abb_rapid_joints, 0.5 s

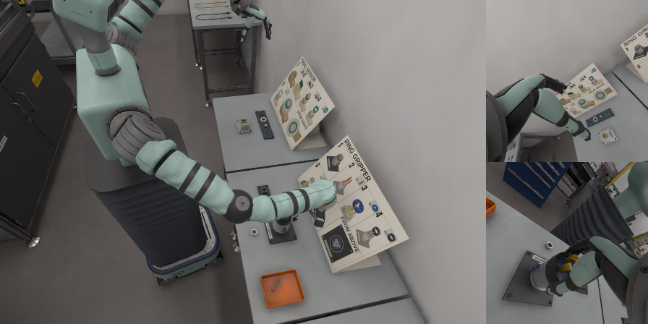R joints 41 52 -39 52 143 -141 -92, 404 -423 110, 1 3 -100, -85 53 1, 68, tips 13 -1 105, 17 79 105, 4 79 105. L joints 123 48 -84 93 121 -98 102, 475 38 545, 0 0 -100, -100 0 0, 81, tips 13 10 103, 18 -89 104, 3 -90 105. Torso joints 417. Base. Camera 88 -750 960, 26 57 -78, 92 -39 2
T_ROB_R: MoveAbsJ [41.2,51.6,-38.5,52.1,142.5,-141.2,-92.3], vmax, fine, tool0;
T_ROB_R: g_MoveTo 68.0;
T_ROB_R: Set_thumb [13.1,-1.2,104.5];
T_ROB_R: Set_index [17.3,79.4,105.2];
T_ROB_R: Set_middle [3.6,79.4,105.2];
T_ROB_L: MoveAbsJ [122.6,48.3,-83.9,93.4,121.0,-97.6,101.9], vmax, fine, tool0;
T_ROB_L: g_MoveTo 80.6;
T_ROB_L: Set_thumb [12.7,10.3,103.3];
T_ROB_L: Set_index [17.8,-89.0,104.3];
T_ROB_L: Set_middle [3.4,-89.5,105.2];
Set_torso [416.6];
Set_base [0.0,0.0,0.0];

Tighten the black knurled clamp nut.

T_ROB_R: MoveAbsJ [40.9,51.8,-38.1,52.3,142.0,-139.9,-91.4], vmax, fine, tool0;
T_ROB_R: g_MoveTo 55.9;
T_ROB_R: Set_thumb [12.2,5.5,104.5];
T_ROB_R: Set_index [17.3,72.0,105.2];
T_ROB_R: Set_middle [3.6,72.7,105.2];
T_ROB_L: MoveAbsJ [122.5,48.3,-83.9,93.3,121.0,-97.6,101.8], vmax, fine, tool0;
Set_base [0.1,0.0,0.0];
